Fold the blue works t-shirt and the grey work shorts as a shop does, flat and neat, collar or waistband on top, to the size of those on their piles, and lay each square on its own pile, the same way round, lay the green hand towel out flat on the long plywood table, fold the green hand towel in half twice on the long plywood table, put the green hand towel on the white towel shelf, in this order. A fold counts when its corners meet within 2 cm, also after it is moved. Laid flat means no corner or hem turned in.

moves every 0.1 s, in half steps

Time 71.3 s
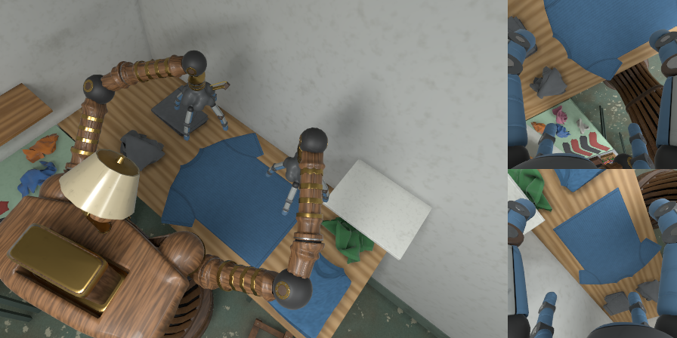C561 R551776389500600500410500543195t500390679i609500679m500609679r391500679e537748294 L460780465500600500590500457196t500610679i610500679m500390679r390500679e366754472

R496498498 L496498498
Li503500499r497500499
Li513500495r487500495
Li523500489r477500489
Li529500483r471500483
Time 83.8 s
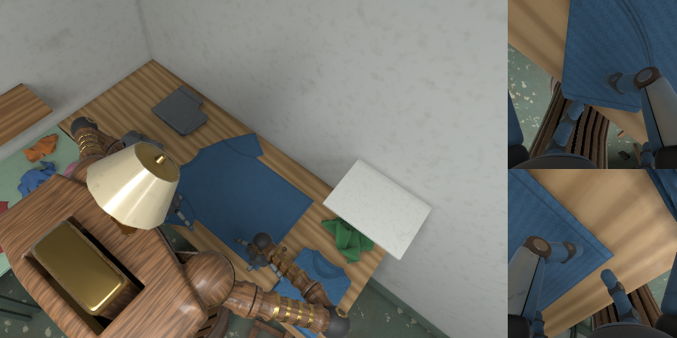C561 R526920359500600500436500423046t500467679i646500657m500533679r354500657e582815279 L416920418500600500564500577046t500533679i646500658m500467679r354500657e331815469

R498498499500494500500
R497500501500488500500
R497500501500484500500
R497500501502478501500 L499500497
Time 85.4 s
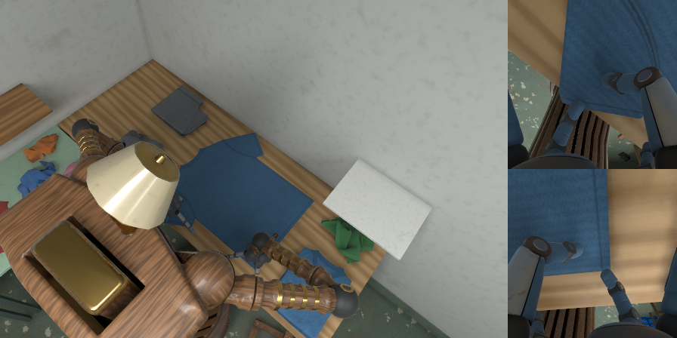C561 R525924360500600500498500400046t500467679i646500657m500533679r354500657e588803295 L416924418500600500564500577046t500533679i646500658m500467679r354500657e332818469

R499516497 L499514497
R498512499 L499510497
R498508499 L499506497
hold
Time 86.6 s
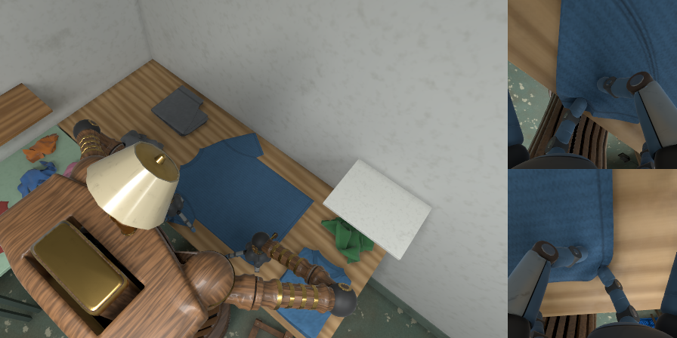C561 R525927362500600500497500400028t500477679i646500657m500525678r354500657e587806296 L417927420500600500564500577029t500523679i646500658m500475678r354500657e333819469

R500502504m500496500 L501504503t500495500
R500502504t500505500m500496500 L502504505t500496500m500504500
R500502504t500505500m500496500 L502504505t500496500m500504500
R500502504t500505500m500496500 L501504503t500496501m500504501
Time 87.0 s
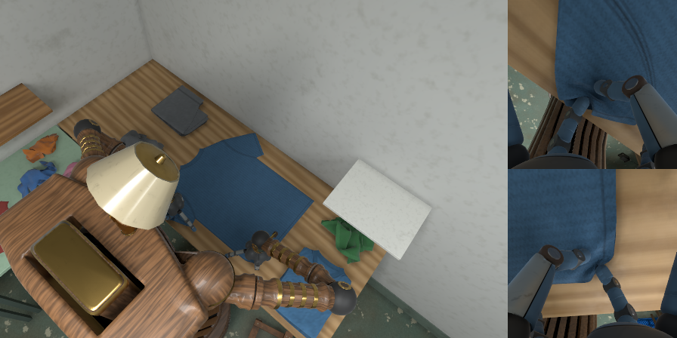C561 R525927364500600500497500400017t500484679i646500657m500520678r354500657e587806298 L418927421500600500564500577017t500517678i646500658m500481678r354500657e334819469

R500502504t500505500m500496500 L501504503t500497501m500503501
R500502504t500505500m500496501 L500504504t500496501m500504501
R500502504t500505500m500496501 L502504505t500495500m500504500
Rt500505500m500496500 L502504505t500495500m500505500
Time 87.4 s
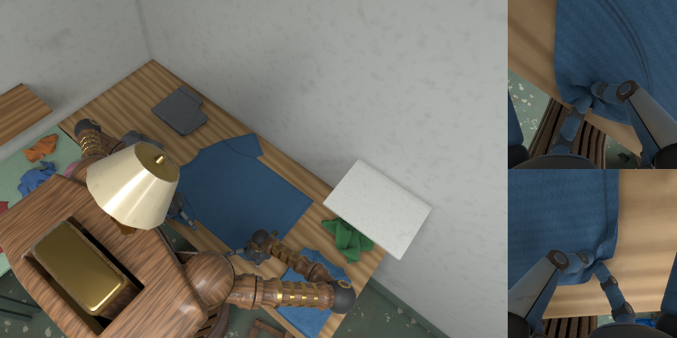C561 R525927365500600500497500400006t500490679i646500657m500515679r354500657e587806299 L419926422500600500564500577005t500510679i646500658m500486679r354500657e334819469

R498504504t500505500m500495500 L501504503t500495500m500505500
Rt500505500m500495500 L499504502t500496500m500504500
Rt500505501m500496500 Lt500501500m500505500
Rt500508498i499500501m500492496r501500501 Lt500488493i497500503m500516490r503500503
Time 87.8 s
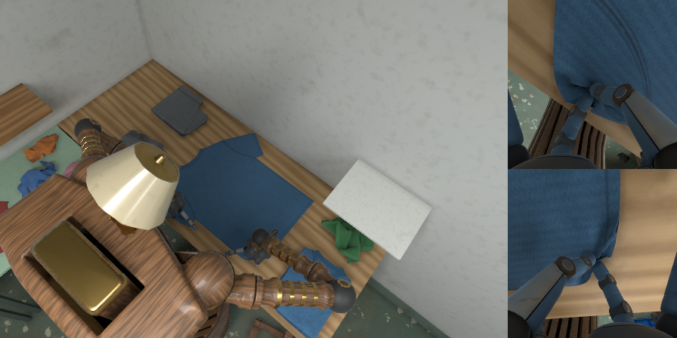C561 R525926366500600500497500400000t500494681i646500657m500512680r354500657e587806299 L419926422500600500564500577000t500509679i646500658m500489679r354500657e334818470

Rt500519487i495500504m500474483r505500505 Lt500477484i493500506m500531477r507500506
R499506497t500529477i493500506m500460468r508500506 Lt500468476i492500506m500541464r508500506
Rt500532474i492500506m500455463r508500506 Li492500506r508500506
Rt500530477i492500506m500459466r508500506 Lt500469477i492500506r508500506
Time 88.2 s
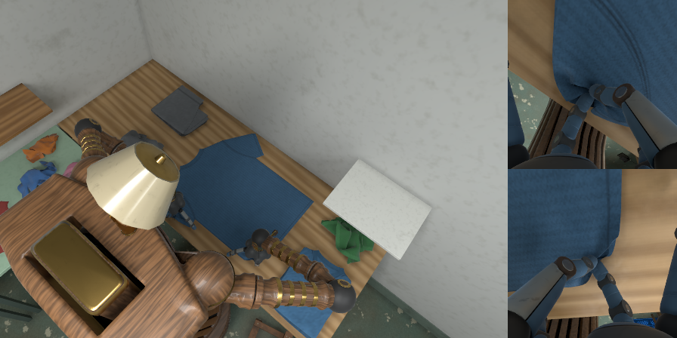C561 R525927366500600500497500400000t500497678i638500664m501509678r363500664e587806299 L419927422500600500564500577000t500507679i637500665m500489679r363500665e334818470

Ri492500506r508500506 Li492500505r508500505
Rt500529477i492500505r508500505 Li492500505r508500505
Ri492500505r508500505 Li492500505r508500505
Ri492500505r508500505 Li492500505r508500505
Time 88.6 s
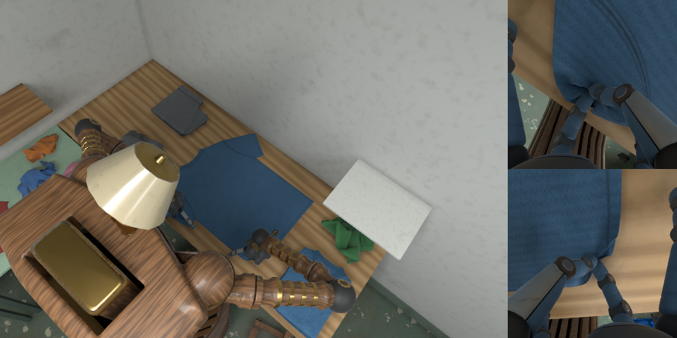C561 R525927366500600500497500400000t500497678i628500670m501509678r372500671e587806299 L419927422500600500564500577000t500507679i627500671m500489679r373500671e334818470

Ri492500505r508500505 Li491500505r509500505
R501500498i491500505r509500505 L500500500i491500504r509500504
R501498498r506500503 L500496500r507500503
R501494498i495500502 L501486503i496500502
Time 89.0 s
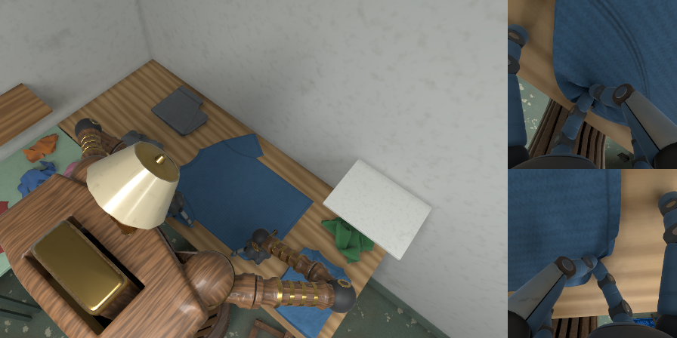C561 R525926366500600500497500400000t500497678i619500676m501509678r381500676e587806299 L419926422500600500564500577000t500507678i617500676m500489679r383500676e334818470

R501488498i496500501r503500501 L504474506
R500482500i497500501r503500501 L506464507
R502478501 L509458508
R504478502 L510458511499500502500
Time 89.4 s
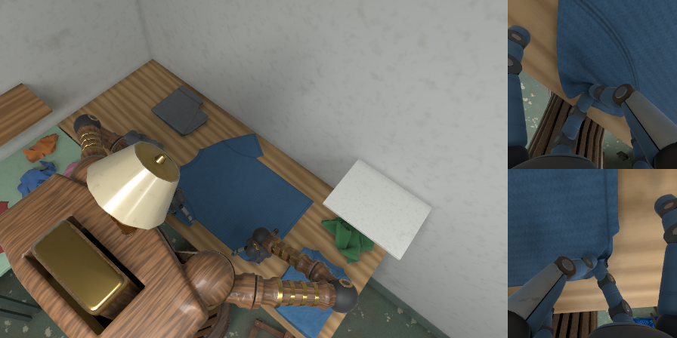C561 R525922366500600500497500400000t500497678i616500677m501509678r384500677e588804299 L421918425500600500564500577000t500507678i616500677m500489679r384500677e335814472

R503480503499502502500 L513460515
R505482504497504501500 L516462518497500503500
R505482504497506503500 L518464519493500506500
R506484507497506503500 L519466521493500506500
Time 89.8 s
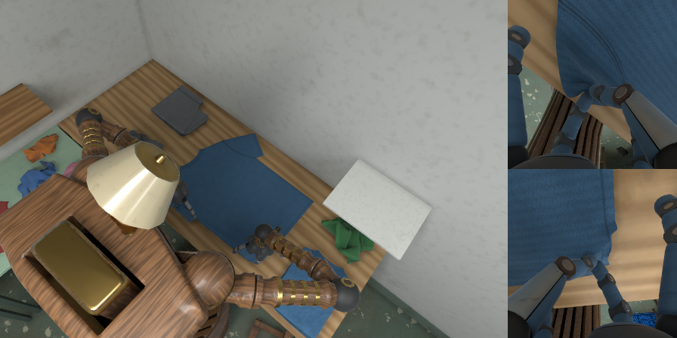C561 R527918368498600498494498400000t500497678i615500677m501509678r385500677e589800299 L424909429497600496564505577000t500507678i616500677m500489679r384500677e338808475

R508486506497506503500 L522466525493500506500
R508486508497506503500 L522468525493500506500
R508486508497506503500 L522470525493500506500
R507490505497506501500 L519476521494500504500
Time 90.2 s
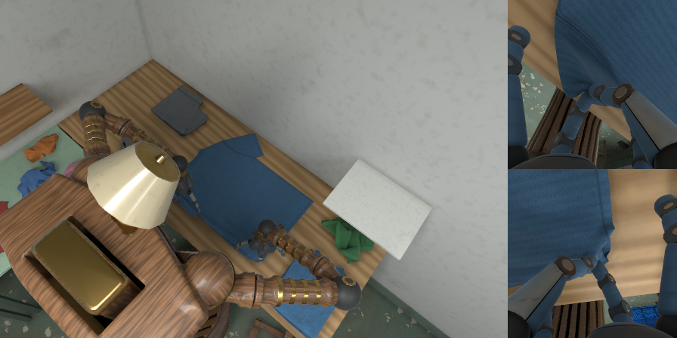C561 R528916369496600495489495401000t500497678i615500677m501509678r385500677e589798300 L429902435493599491563512577000t500507678i616500677m500489679r384500677e343801479

R505492504497504501500 L516480518497500503500
R504494502 L510486513
R502496501500502500500 L504492506499500502500
L502496501
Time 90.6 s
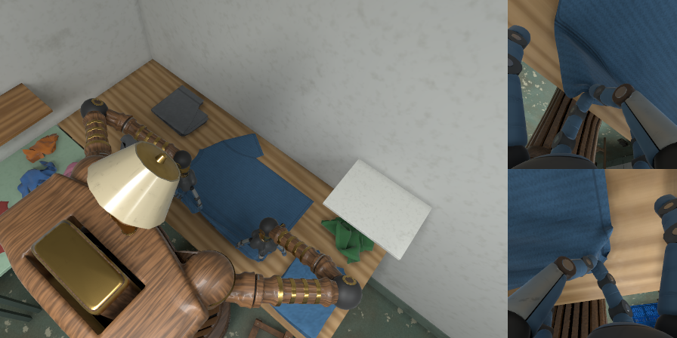C561 R529915370496600495487494401000t500497678i615500677m501509678r385500677e589797301 L431900437491599490563514576000t500507678i616500677m500489679r384500677e345798481

hold
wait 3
R498502495
R495504491503498499500
R492506488503496497500
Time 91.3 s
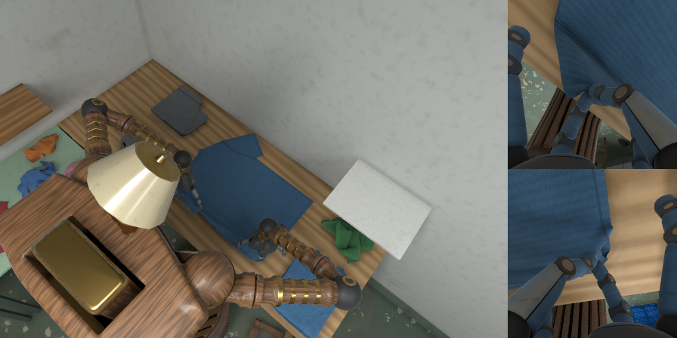C561 R529915369496600495488495401000t500497678i615500677m501509678r385500677e589798300 L431900437491599490563514576000t500507678i616500677m500489679r384500677e345798481

R489508484504494495500
R485514478507492494500
R483520473507490494500
R483524473503492497500
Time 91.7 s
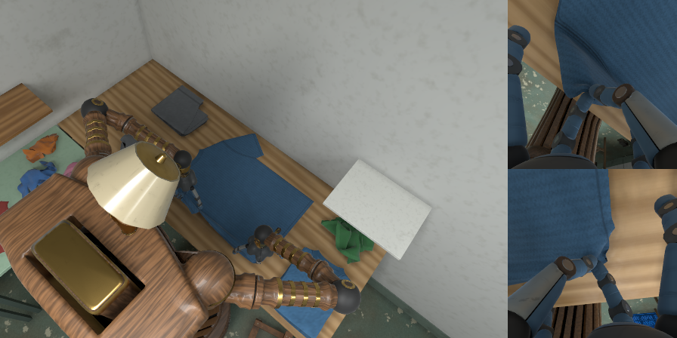C561 R526918365500600499494499400000t500497678i615500677m501509678r385500677e589800297 L431900437491599490563514576000t500507678i616500677m500489679r384500677e345798481

R487526475503496499500
R489522480500496500500
R491516485
R494512489500498500500
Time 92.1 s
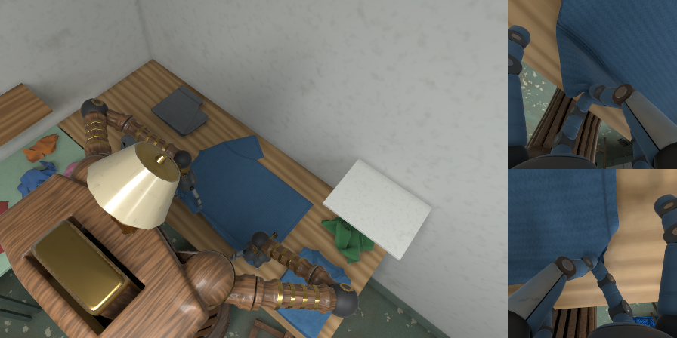C561 R524924361500600500497500400000t500497678i615500677m501509678r385500677e588804296 L431900437491599490563514576000t500507678i616500677m500489679r384500677e345798481

R497508492
hold
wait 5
Rt500528478i501500500m499461467r499500500
Rt500513489i509500496m499475480r491500495
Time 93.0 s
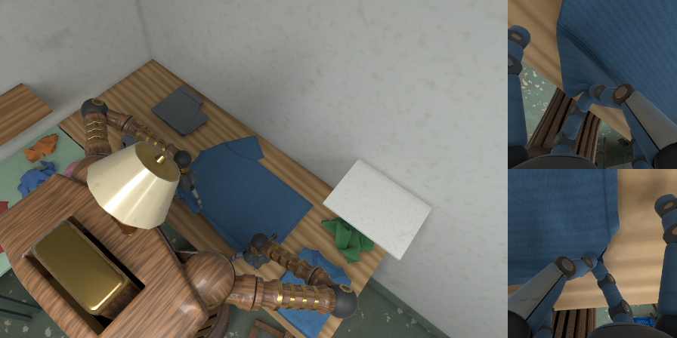C561 R524925360500600500497500400000t500496678i617500677m501509678r384500677e587805295 L431900437491599490563514576000t500507678i616500677m500489679r384500677e345798481

Rt500490498i517500491m499503495r480500489
Rt500472502i523500486m499523501r478500487
Rt500473501i520500486m500525503r481500487
Rt500482501r489500491
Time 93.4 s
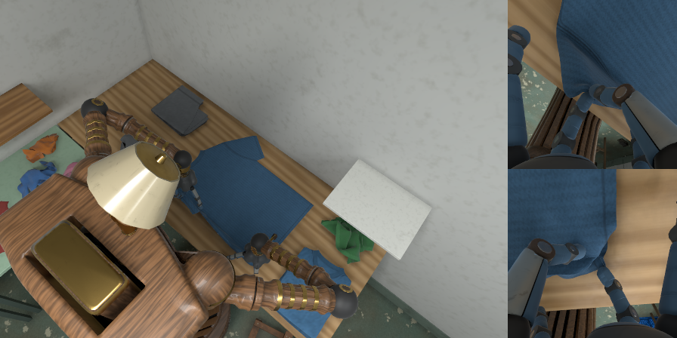C561 R524925360500600500497500400039t500469679i641500662m500528678r359500662e587805295 L431900437491599490563514576000t500507678i616500677m500489679r384500677e345798481

Ri506500495
Rt500499500i505500496m500503501r495500496
hold
hold
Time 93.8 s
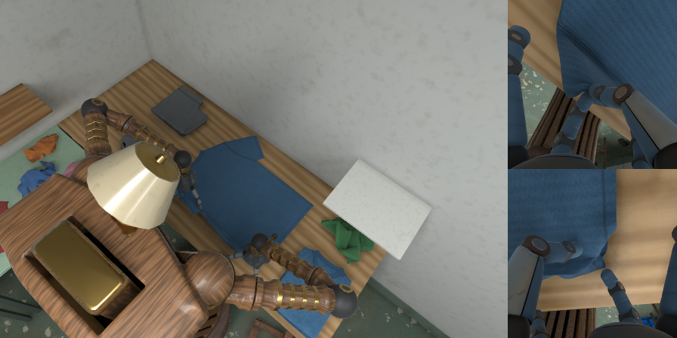C561 R524925360500600500497500400047t500467679i644500659m500533679r355500658e587805295 L431900437491599490563514576000t500507678i616500677m500489679r384500677e345798481

Ri502500498
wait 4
R498496499
R497492497
R497488497500496500500
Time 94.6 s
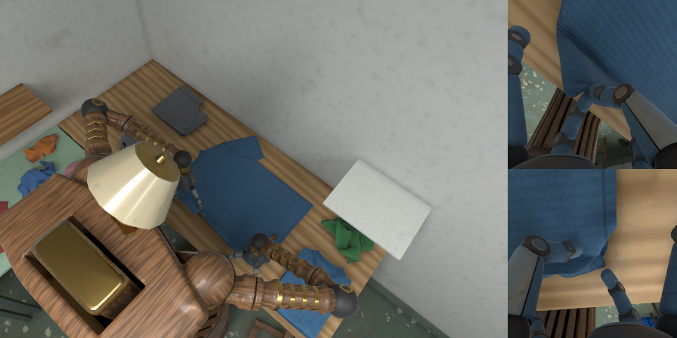C561 R523924360500600500497500400047t500467679i644500659m500533679r354500657e588804295 L431900437491599490563514576000t500507678i616500677m500489679r384500677e345798481

R495486496500488500500
R496486494500478500500
R496488494500470500500
R494490493500466500500
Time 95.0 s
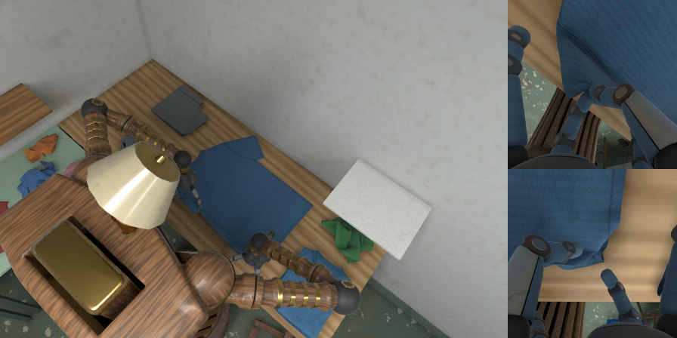C561 R523921359500600500513500401047t500467679i644500659m500533679r354500657e589799298 L431900437491599490563514576000t500507678i616500677m500489679r384500677e345798481

R492492494500466500500
R493492495500466500500
R495492496500466500500
R493494495500466500500e502486516
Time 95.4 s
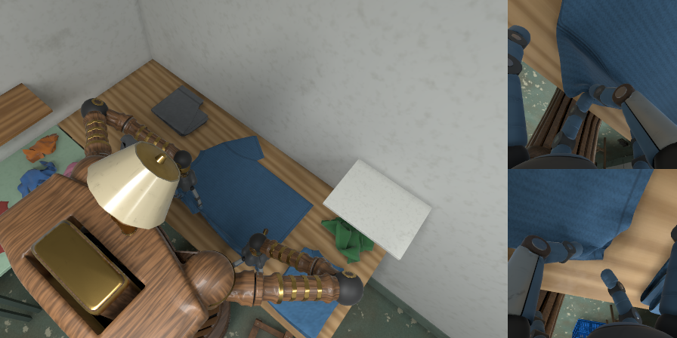C561 R522920358500600500539500408047t500467679i644500659m500533679r354500657e590793304 L431900437491599490563514576000t500507678i616500677m500489679r384500677e345798481

R493494495500466500500e500500500
R493496497500466500500e501494512
R493496497500466500500e501486522
R495498498500472500500e499500508
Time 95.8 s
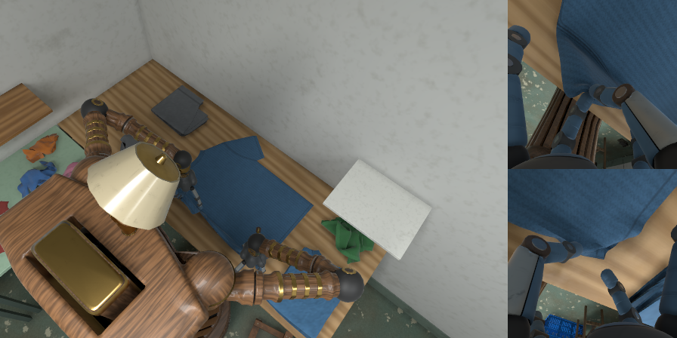C561 R520919358500600500562500422047t500467679i644500659m500533679r354500657e590791306 L431900437491599490563514576000t500507678i616500677m500489679r384500677e345799481

R496498498500480500500e499512488
R496500498500486500500
R499500497500492500500
R499500497
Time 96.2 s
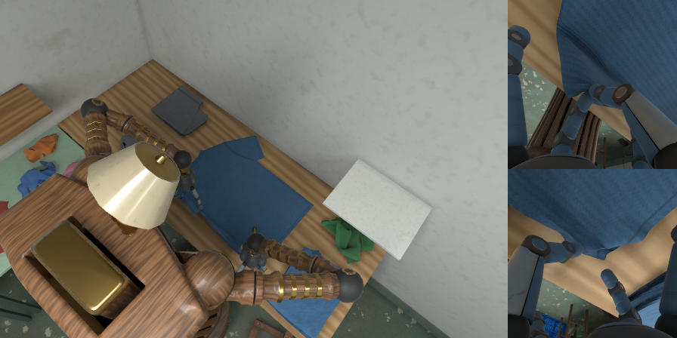C561 R520919358500600500571500430047t500467679i644500659m500533679r354500657e590792306 L431900437491599490563514576000t500507678i616500677m500489679r384500677e345798481

R498498499
hold
hold
hold
R499500497500498500500t500503500i502500498m500496500
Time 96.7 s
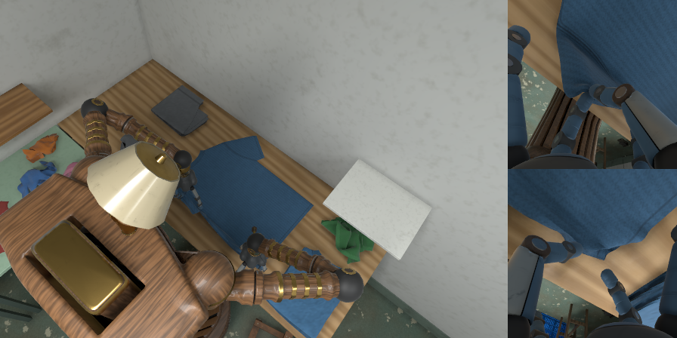C561 R520919358500600500571500430047t500467679i644500659m500533679r354500657e590792306 L431900437491599490563514576000t500507678i616500677m500489679r384500677e345798481

R497502497500494500500t500504500m500495500
R497506497500490500500t500504500
R495510496500486500500t500503499i502500498m500494498r501500501e500506504
R494514493500480500500t500509496i499500500m500485493r505500504e497520497
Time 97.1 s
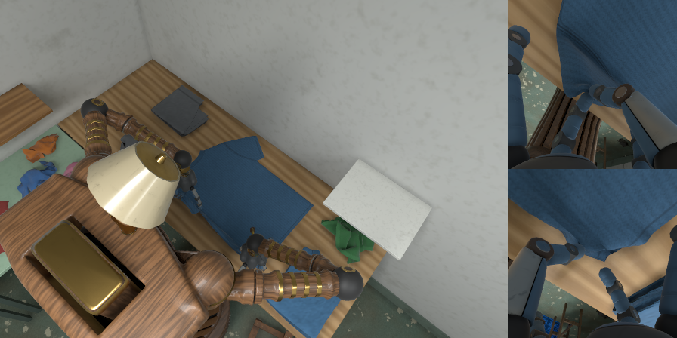C561 R519920358500600500576500435037t500471678i643500660m500528679r354500657e590793307 L431900437491599490563514576000t500507678i616500677m500489679r384500677e345798481

R494518493500476500500t500501500i503500497m500497499r501500500e497528486
R497520497500482500500t500504498i502500499m500494497r503500502
R499520497500490500500t500496503i508500493m500508504r497500497
R498518499t500497502i505500496r497500498
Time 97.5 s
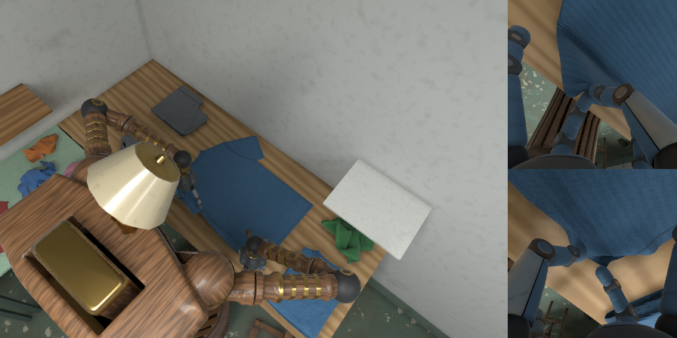C561 R519925357500600499584500446026t500475677i643500660m500521676r357500659e589797306 L431900437491599490563514576000t500507678i616500677m500489679r384500677e345798481

R498514499
R499510497
R499506497
hold
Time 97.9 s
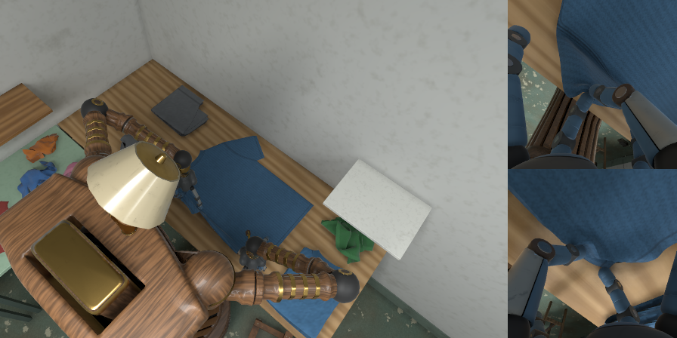C561 R518927357500600500585500447034t500473678i646500658m500527679r354500657e589799306 L431900437491599490563514576000t500507678i616500677m500489679r384500677e345798481

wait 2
Rt500498501m499502500
Rt500503501m500496500
Rt500504501
Rt500504500
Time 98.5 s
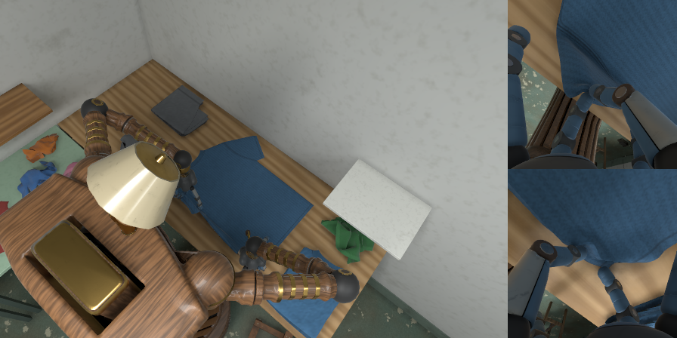C561 R518927357500600500585500447029t500476679i646500658m500525679r354500657e589799306 L431900437491599490563514576000t500507678i616500677m500489679r384500677e345799481

Rt500504500m500496500
Rt500504500m500496500
Rt500504501m500496501
Rt500503501m500496501
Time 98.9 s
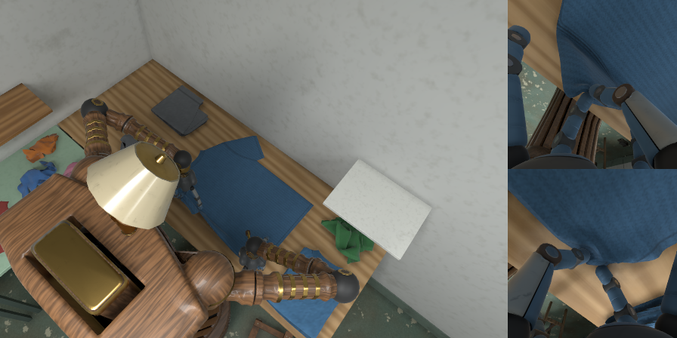C561 R518927357500600500585500447018t500482678i646500658m500520678r354500657e589799306 L431900437491599490563514576000t500507678i616500677m500489679r384500677e345799481

Rt500504500m500496500
Rt500504500m500495500
Rt500504500m500495500
Rt500504500m500496500
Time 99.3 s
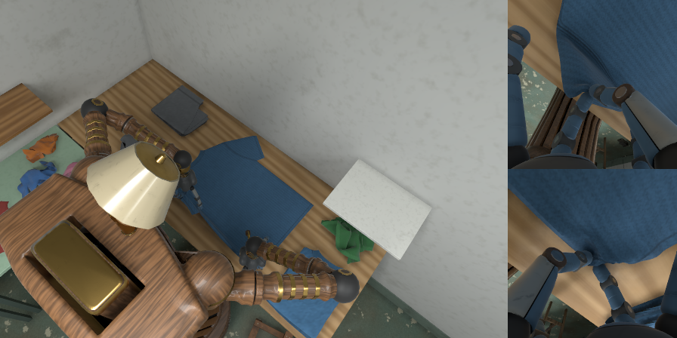C561 R518927357500600500585500447007t500487678i646500658m500514679r354500657e589799306 L431900437491599490563514576000t500507678i616500677m500489679r384500677e345799481

Rt500504500m500496500
Rt500504500m500496500
Rt500499500m500495500
Rt500506497i499500501m500490495r501500501
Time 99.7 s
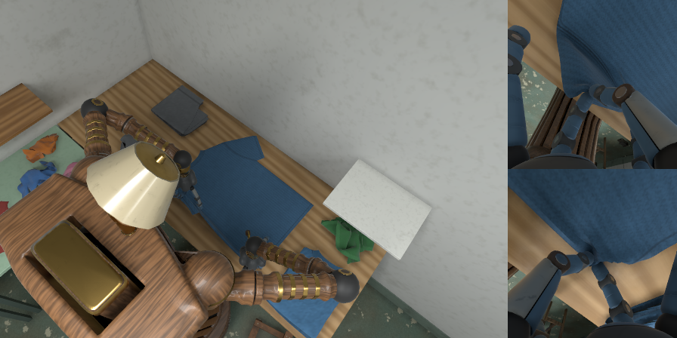C561 R518926357500600500585500447002t500489679i646500658m500511680r354500657e589799306 L431900437491599490563514576000t500507678i616500677m500489679r384500677e345798481

Rt500519488i495500504m500474482r504500504
Rt500529480i493500506m499462468r508500507
Rt500531477i492500506m499459464r509500507
Ri492500506r509500507
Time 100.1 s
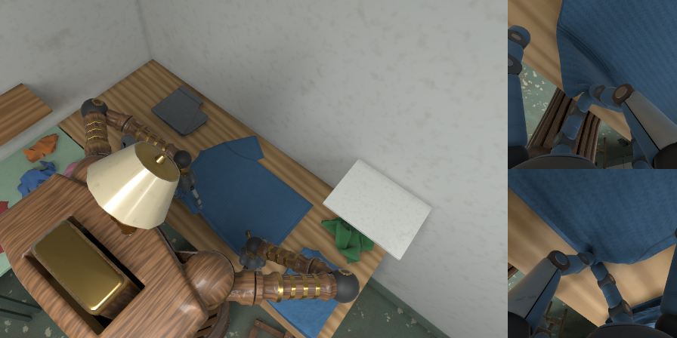C561 R518927357500600500585500447000t500490679i639500663m501510679r361500664e589799306 L431900437491599490563514576000t500507678i616500677m500489679r384500677e345799481

Ri492500506r508500506
Ri492500505r508500505
Ri492500505r507500505
Ri492500505r506500504
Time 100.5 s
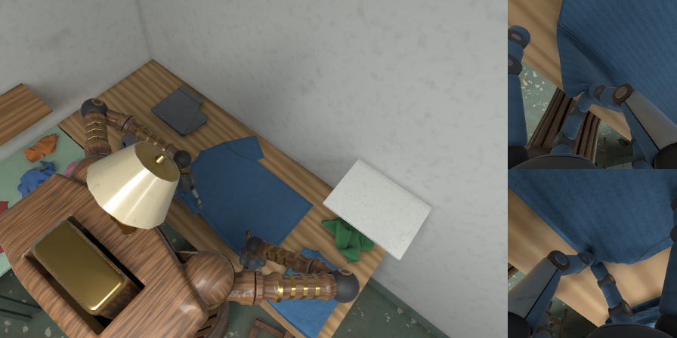C561 R518927357500600500585500447000t500490679i629500670m501510679r371500671e589799306 L431900437491599490563514576000t500507678i616500677m500489679r384500677e345799481

Ri492500505r505500503
Ri491500505r501500500
Rr501500500
Ri496500502r502500501
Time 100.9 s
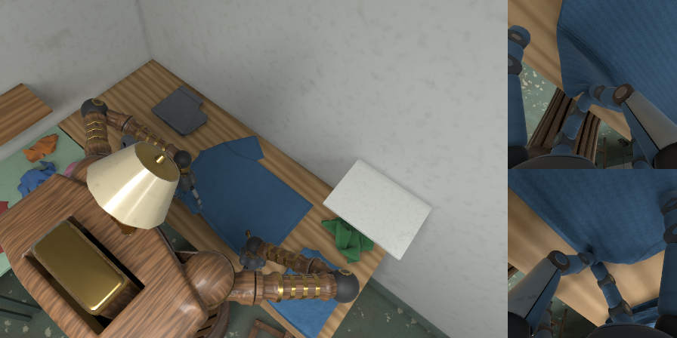C561 R518927357500600500585500447000t500490679i620500676m501510679r375500673e589799306 L431900437491599490563514576000t500507678i616500677m500489679r384500677e345799481

Ri497500501r505500502
Rr505500502
Ri498500501r504500502
Rr505500502
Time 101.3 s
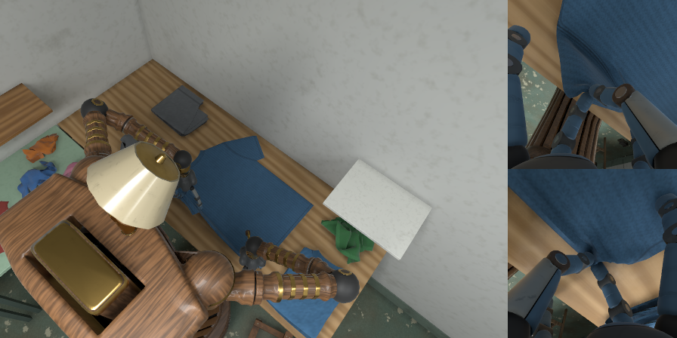C561 R518927357500600500585500447000t500490679i616500677m501510679r380500675e589799306 L431900437491599490563514576000t500507678i616500677m500489679r384500677e345799481

hold
Ri499500500
hold
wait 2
R503500497
